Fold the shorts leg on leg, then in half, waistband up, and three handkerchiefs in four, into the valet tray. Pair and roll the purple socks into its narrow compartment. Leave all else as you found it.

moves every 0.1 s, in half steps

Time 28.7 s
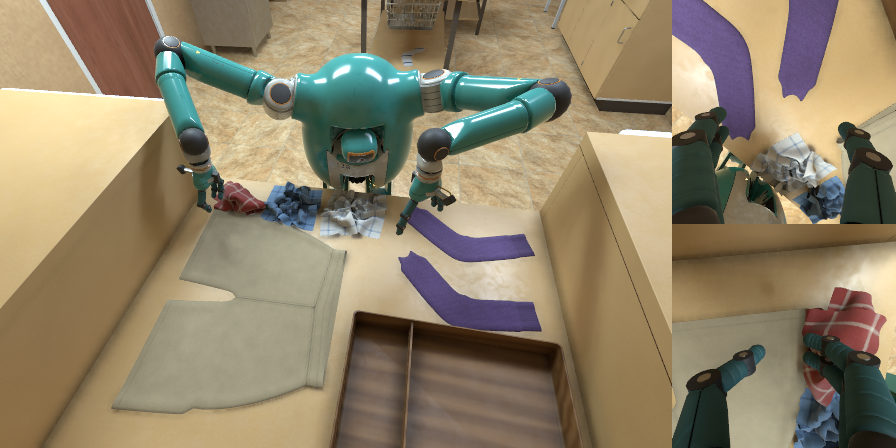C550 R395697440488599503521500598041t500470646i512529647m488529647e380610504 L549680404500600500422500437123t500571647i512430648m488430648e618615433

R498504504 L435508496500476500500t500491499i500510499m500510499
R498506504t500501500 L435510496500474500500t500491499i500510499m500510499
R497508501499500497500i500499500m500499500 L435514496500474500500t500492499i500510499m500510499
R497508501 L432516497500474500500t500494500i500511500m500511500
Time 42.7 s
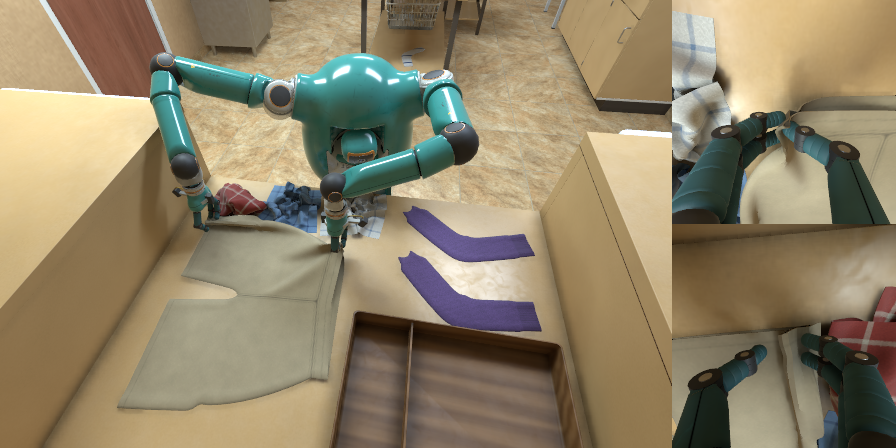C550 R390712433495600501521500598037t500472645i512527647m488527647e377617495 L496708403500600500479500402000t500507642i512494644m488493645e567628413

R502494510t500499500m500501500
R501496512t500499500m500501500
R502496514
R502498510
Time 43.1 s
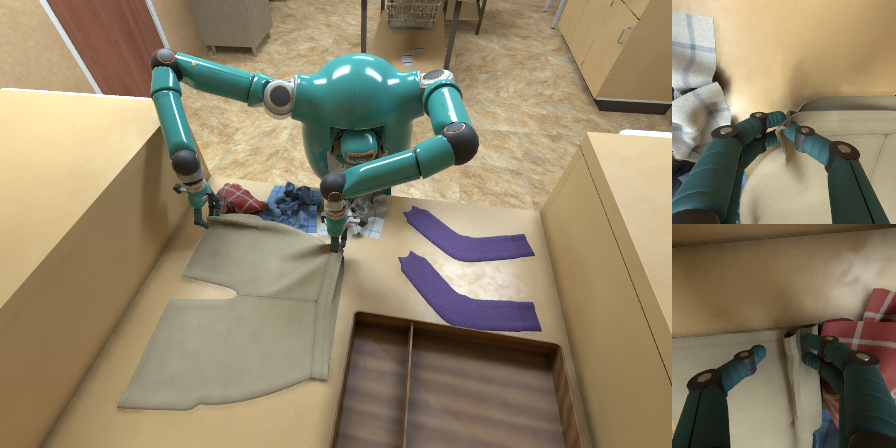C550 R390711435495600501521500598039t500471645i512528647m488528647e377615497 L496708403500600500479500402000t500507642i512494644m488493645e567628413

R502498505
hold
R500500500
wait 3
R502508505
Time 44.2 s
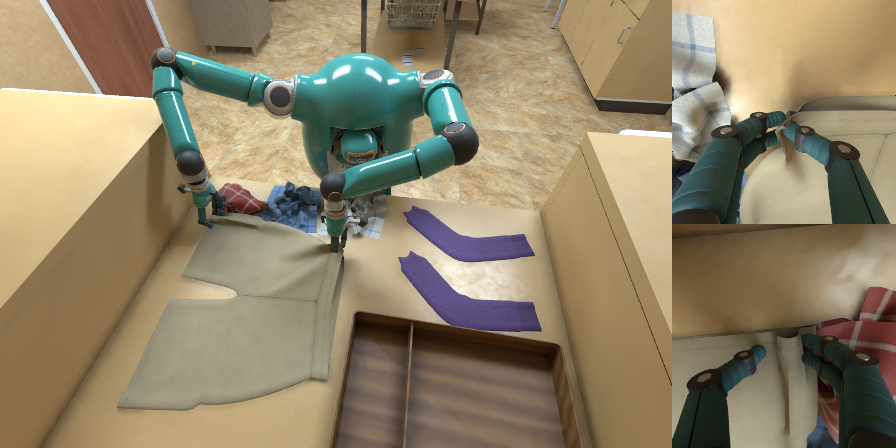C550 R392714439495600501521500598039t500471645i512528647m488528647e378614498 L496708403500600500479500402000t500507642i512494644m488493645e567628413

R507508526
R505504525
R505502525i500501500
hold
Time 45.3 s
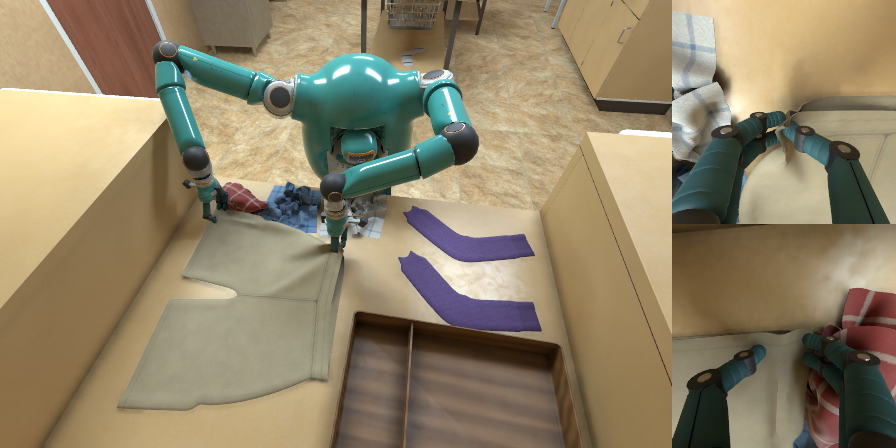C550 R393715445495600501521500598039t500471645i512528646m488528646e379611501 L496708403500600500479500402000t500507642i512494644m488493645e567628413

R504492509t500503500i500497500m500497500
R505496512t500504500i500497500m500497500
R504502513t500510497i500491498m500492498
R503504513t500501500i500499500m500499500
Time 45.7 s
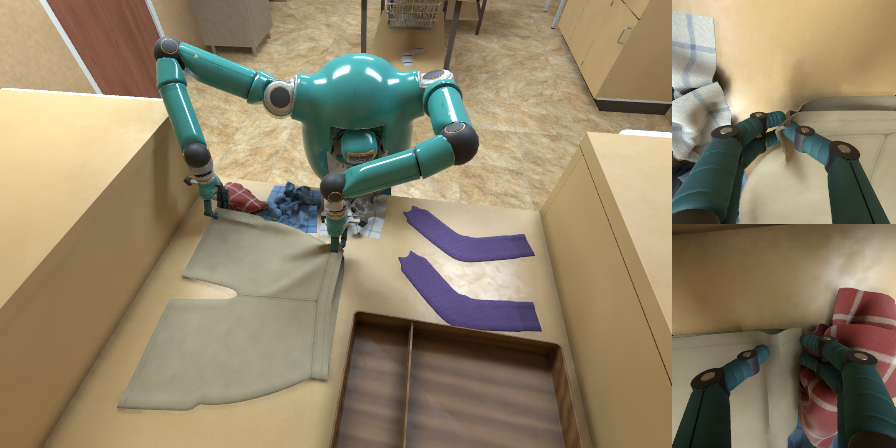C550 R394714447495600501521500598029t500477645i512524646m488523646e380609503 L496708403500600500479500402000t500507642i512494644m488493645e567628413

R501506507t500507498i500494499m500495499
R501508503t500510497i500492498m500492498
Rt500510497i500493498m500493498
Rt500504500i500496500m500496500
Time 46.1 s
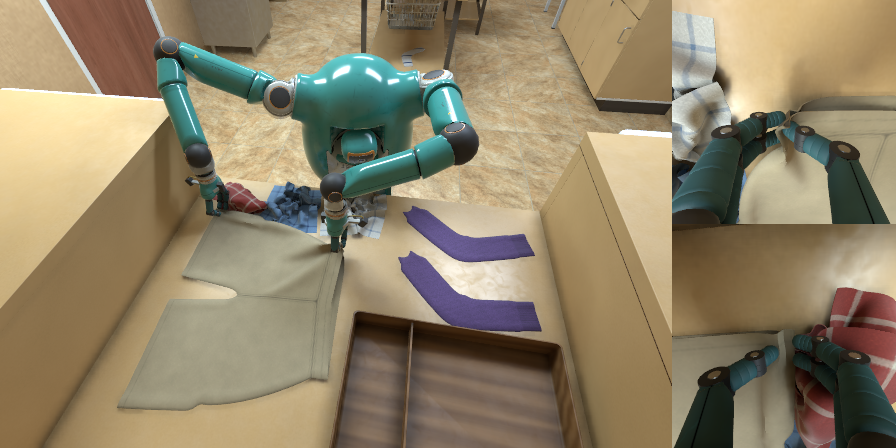C550 R394716448495600501521500598012t500487642i512516644m488516644e380609503 L496708403500600500479500402000t500507642i512494644m488493645e567628413

Rt500499502i500500501m500500501
Rt500497502
Ri500501501m500501501
Rt500498501i500501501
R500502500t500498501i500501501m500501501
R500504500t500498501i500501501
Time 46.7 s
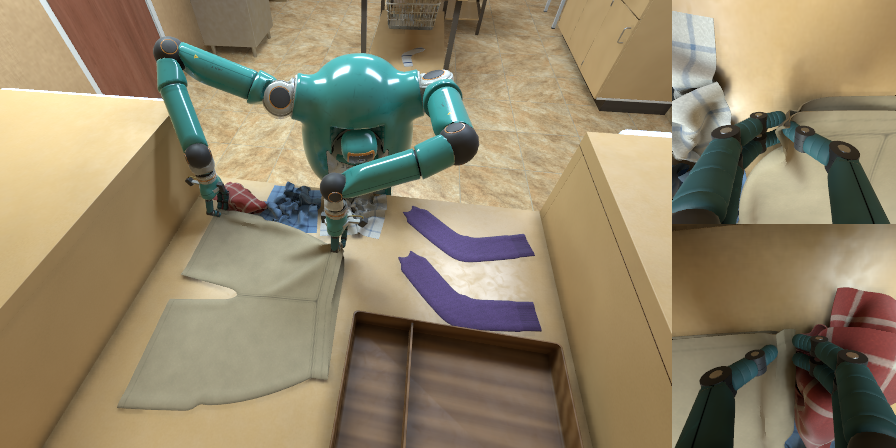C550 R394716448495600501521500598016t500484644i512517646m488517646e380610503 L496708403500600500479500402000t500507642i512494644m488493645e567628413

R500506500
R500506500
R500506500t500499501
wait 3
Rt500497501i500501500m500501501
Rt500496501i500502500m500503501
Rt500495501
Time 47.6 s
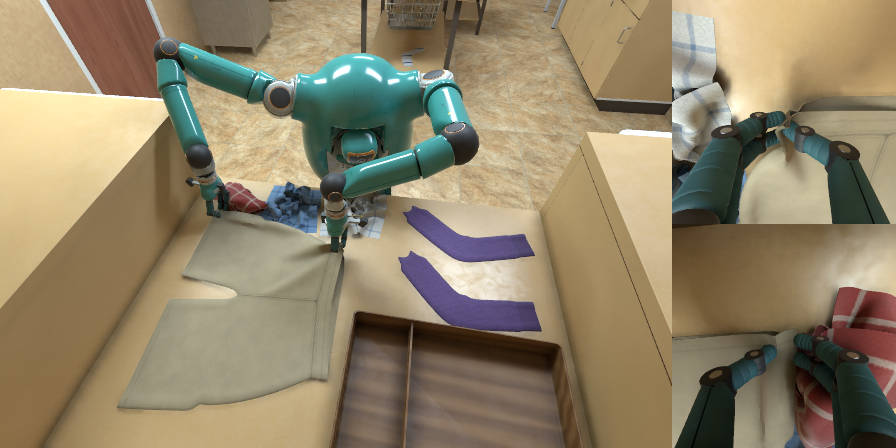C550 R394716448495600501521500598018t500483645i512519647m488517646e380610502 L496708403500600500479500402000t500507642i512494644m488493645e567628413

Rt500495501i500502500m500503501
Rt500494501m500504501
Rt500496501i500499500m500502501
Rm500502501
Rt500501500m500499500
Rt500505499i500496499m500497499
Rt500509497i500493498m500493498
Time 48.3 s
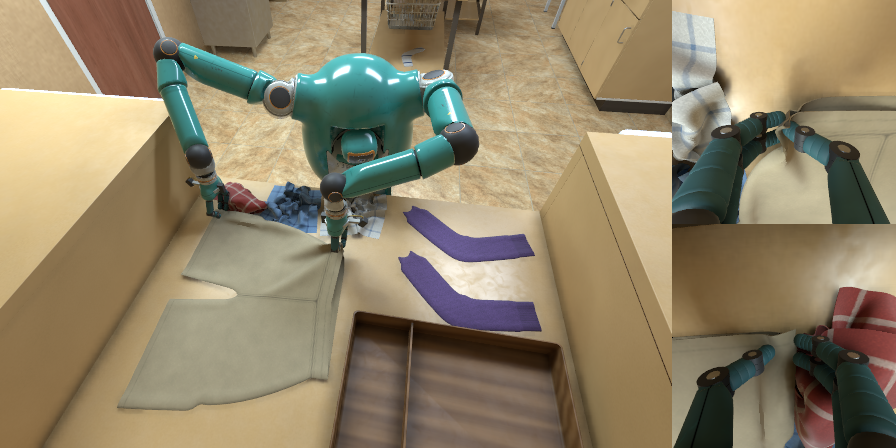C550 R394716448495600501521500598018t500482644i512518646m488517646e380610502 L496708403500600500479500402000t500507642i512494644m488493645e567628413

Rt500515494i500488496m500488496
Rt500517493i500486495m500486495
R500504500t500514494i500488496m500488496
Rt500509497
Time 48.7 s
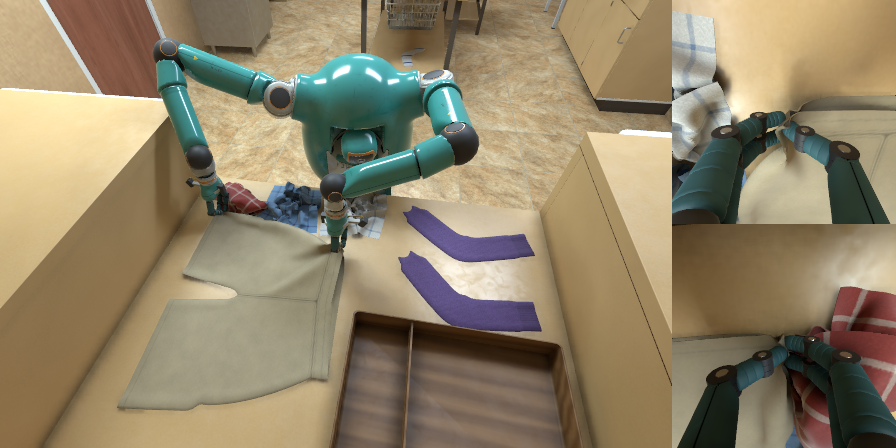C550 R394717448495600501521500598000t500494640i512508643m488507643e380610502 L496708403500600500479500402000t500507642i512494644m488493645e567628413

R500502500t500505499i500495499m500494499
R498504499t500503500i500497500m500496500
Rt500500501i500499500m500498500
R500506500t500498502i500500501m500500501
Rt500497502m500501501
Ri500501500
Rt500497502i500501500
R498504499t500498502i500499500m500500501
Rt500502500i500496499m500497500
Rt500508497i500491497m500492498
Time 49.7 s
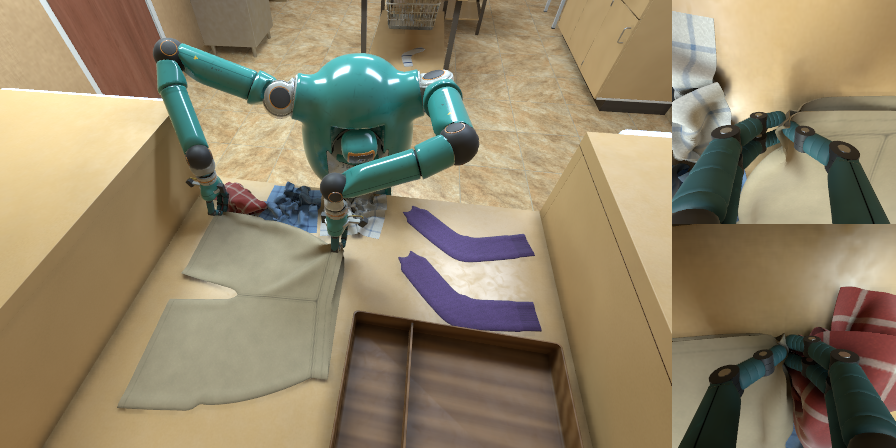C550 R394717448495600501521500598000t500494642i512509645m488507644e380610502 L496708403500600500479500402000t500507642i512494644m488493645e567628413

hold
Rt500510495i500490496m500490496
Rt500515492i500486494m500487494
Rm500486494
Rt500515492
Ri500486493
Rm500486494
R500504500
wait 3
R499494497t500516491
R501482494501500503500
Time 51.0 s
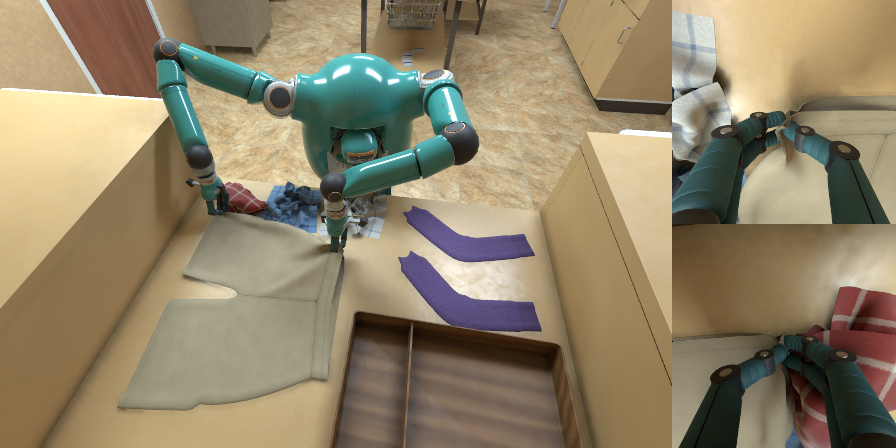C550 R394716448495600501521500598000t500495642i512507645m488506645e380610502 L496708403500600500479500402000t500507642i512494644m488493645e567628413

R502474492
R502470492501500503500
R500468491501500503500
R503468490501500503500
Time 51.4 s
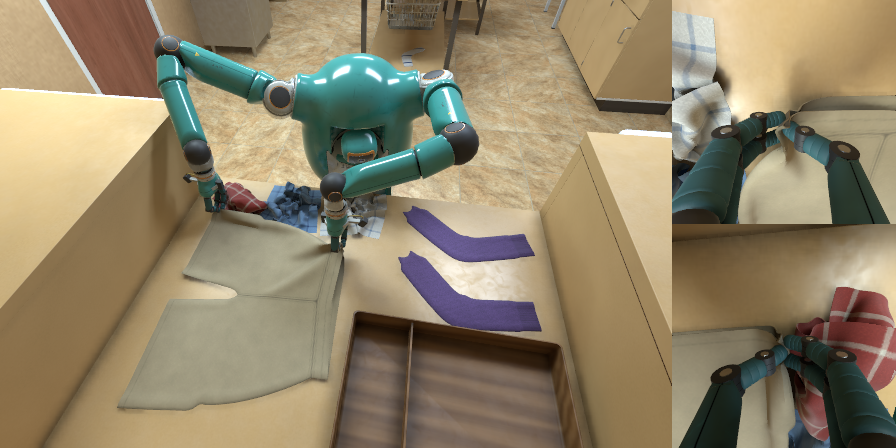C550 R394710446493600502521500598000t500495642i512507645m488506645e381608503 L496708403500600500479500402000t500507642i512494644m488493645e567628413

R502472492
R501476494501500503500
R500484496
hold
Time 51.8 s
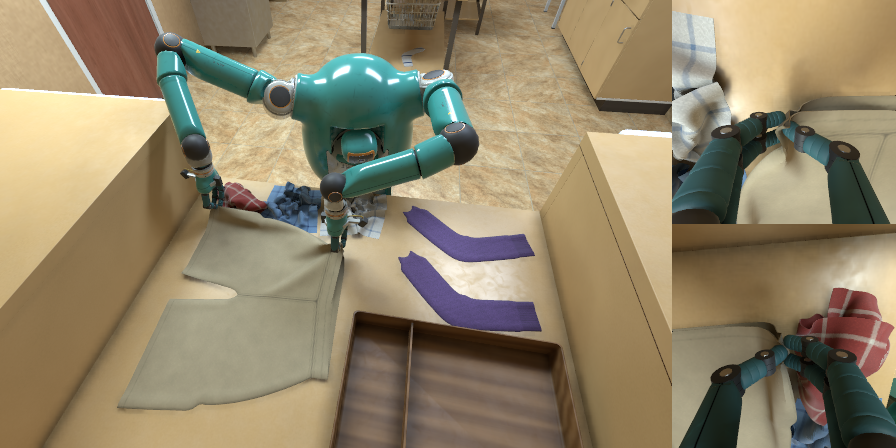C550 R395705445491600502521500598000t500495642i512507645m488506645e381608504 L496708403500600500479500402000t500507642i512494644m488493645e567628413

hold
hold
R500486500 L503488504
R502468501 L504476506497500501500
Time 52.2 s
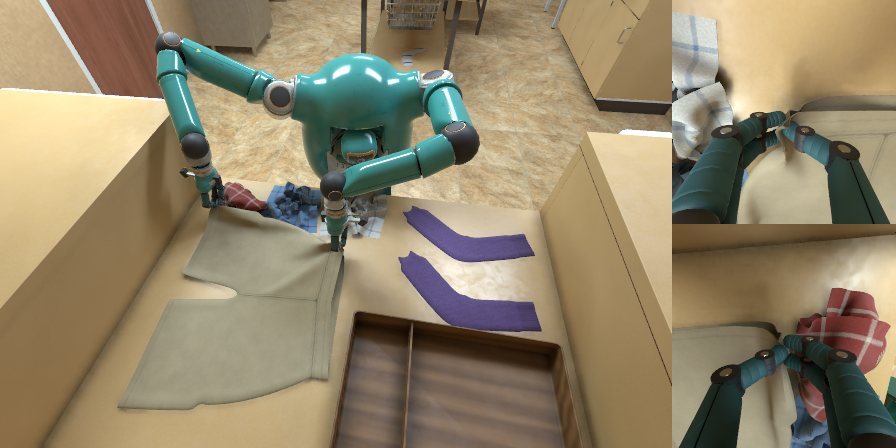C550 R395703445491600502521500598000t500495642i512507645m488506645e381607505 L496706404500600500479500402000t500507642i512494644m488493645e567628413

R502458501 L504468506
R504458502499500502500 L504468509
R502456501 L504468509498500499500
R501452503497498501500 L503466508
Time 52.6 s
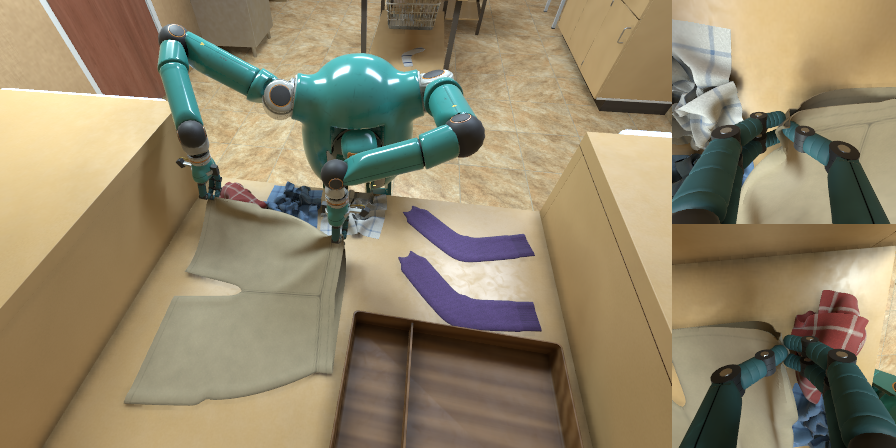C550 R395693445490599501521501598000t500495642i512507645m488506645e384604509 L497699405500600498479498402000t500507642i512494644m488493645e569623414

R502450501 L503466508497498501500
R504450502499500502500 L504464509
R504450502 L504464509
R501448503499500502500 L504464509498500499500
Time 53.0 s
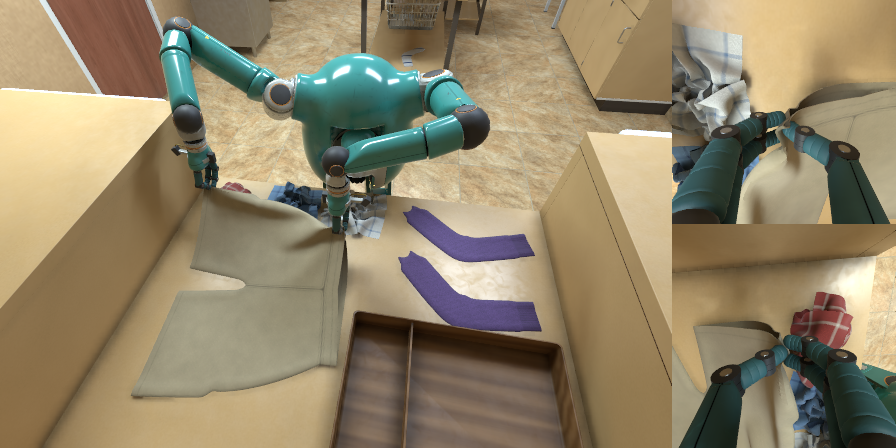C550 R396682445489599500521502598000t500495642i512507645m488506645e386601514 L497692407499600497480497402000t500507642i512494644m488493645e571618415

R501448503 L504462509497500501500t500484492
R502446501497500501500 L504462511497500501500
R504446502e503502520 L504464511
R502446501497500501500e497512519 L504464509497500501500t500484491i500513494m500514494
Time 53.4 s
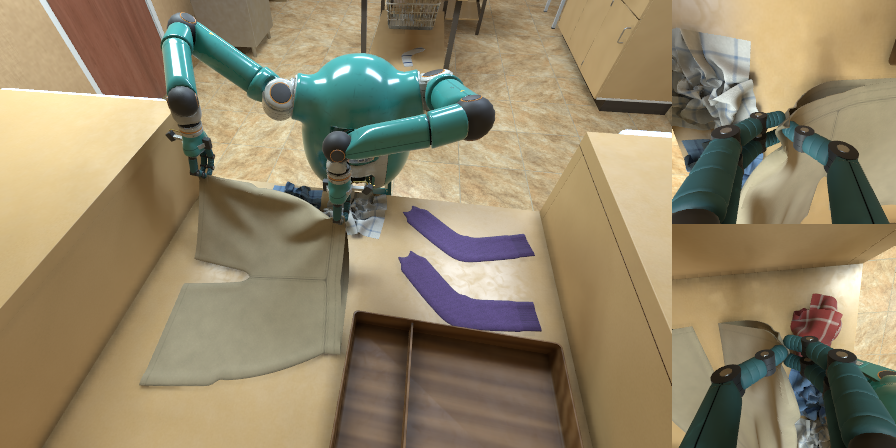C550 R396671446488599498521504598000t500495642i512507645m488506645e388600519 L498684409499600495480495402000t500506643i512493644m488492645e572614417

R502446501496498503500e495516515 L504464509
R501446503496498503500e497512514 L504462511
R503446504495500502500e495512511 L504464511498500499500
R504448502495500502500e490516506 L504466509
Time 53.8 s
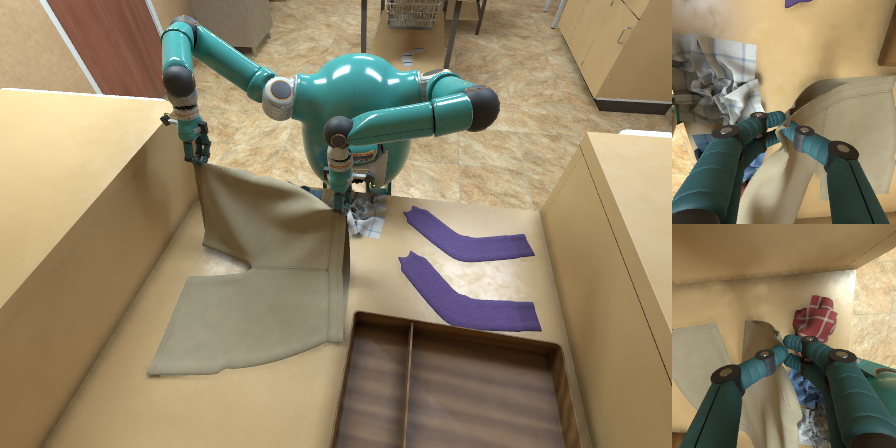C550 R397659446487599494520509598000t500495642i512507645m488506645e388603522 L499676411499600493480493402000t500507643i512494644m488493645e574609419

R502450501e492512503 L503466508497500501500
R502452501497500501500e498506499 L503468508
R502450501496500503500 L504468509497500501500
R501450503495500502500 L504468509
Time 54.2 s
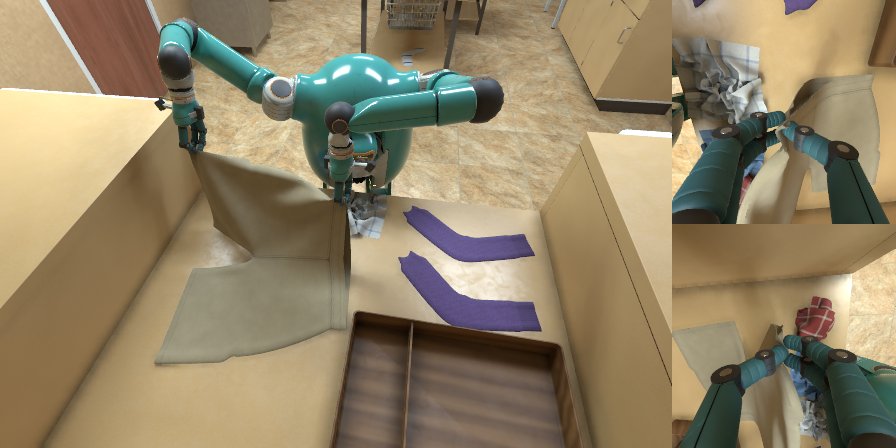C550 R397648446485598491520512597000t500495642i512507645m488506645e387605522 L500669413498600491480491403000t500507643i512494644m488493645e575605421

R501454503495500502500 L502470510
R501456503 L502472510498500499500
R502460501497500501500 L503474508
R502464501496500503500 L504478506497500501500
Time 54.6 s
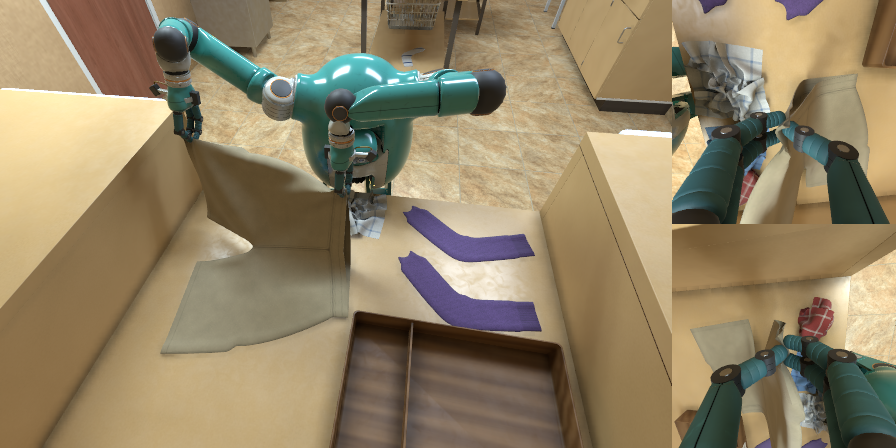C550 R397639446484598488520515597000t500495642i512507645m488506645e387605522 L500663414498599490480490403000t500507643i512494644m488493645e576602422

R502478501 L503486504
hold
R500500500
Rm500486493
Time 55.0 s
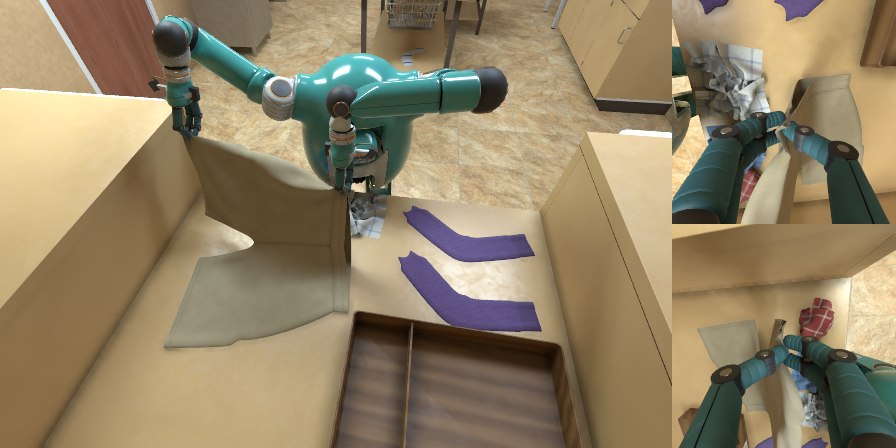C550 R397637446484598487519516597000t500495642i512507645m488506645e386605521 L500662415498599489480489403000t500507643i512494644m488493645e577601423

hold
L500500500
hold
hold
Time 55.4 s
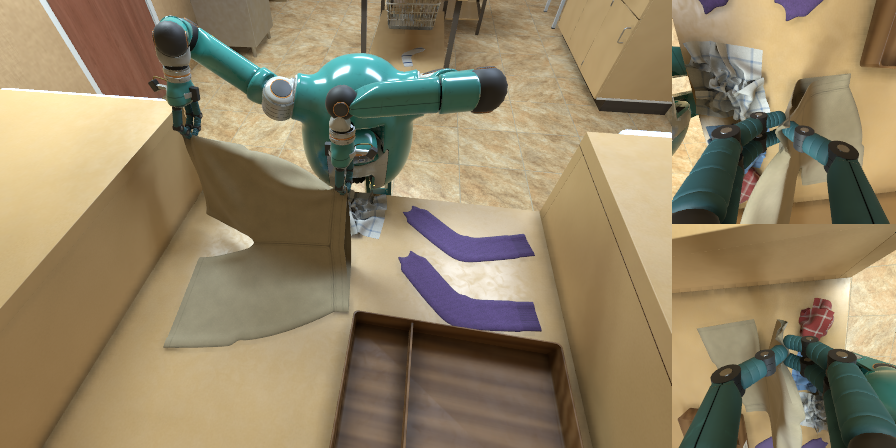C550 R397637446484598487519516597000t500495642i512507645m488506645e386605521 L500662415498599489480489403000t500507643i512494644m488493645e577601423

hold
hold
hold
hold
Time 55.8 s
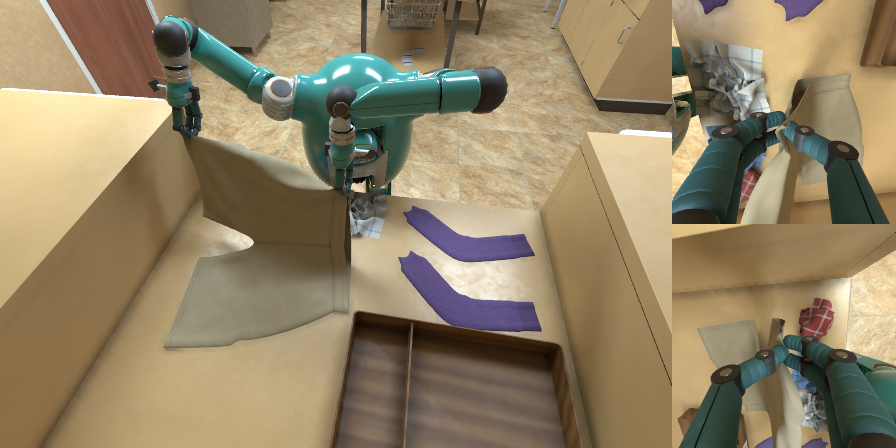C550 R397637446484598488519516597000t500495642i512507645m488506645e386605521 L500662415498599489480489403000t500507643i512494644m488493645e577601423

hold
hold
hold
hold
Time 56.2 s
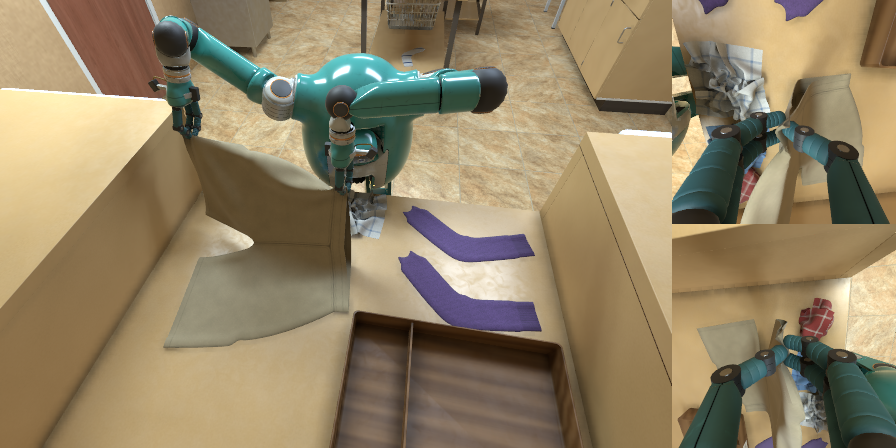C550 R397637446484598488519516597000t500495642i512507645m488506645e386605521 L500662415498599489480489403000t500507643i512494644m488493645e577601423

hold
hold
hold
hold
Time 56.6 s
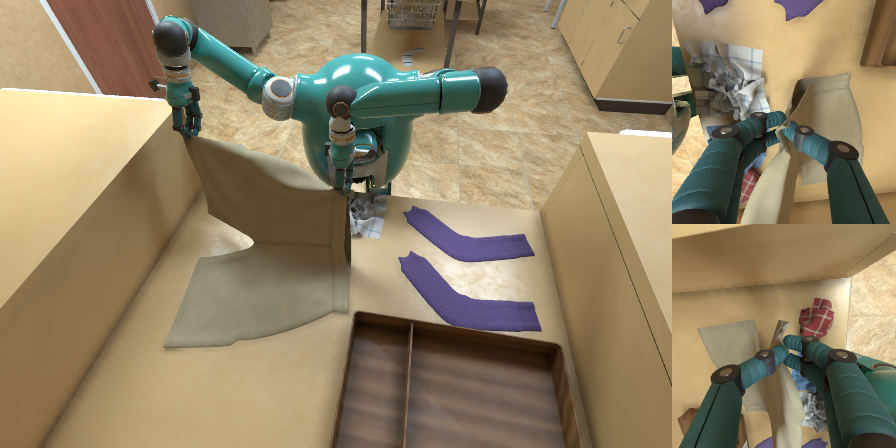C550 R397637446484598488519516597000t500495642i512507645m488506645e386605521 L500662415498599489480489403000t500507643i512494644m488493645e577601423

R503490504
R504478509498500499500
R507472513497500501500
R507472513497500501500
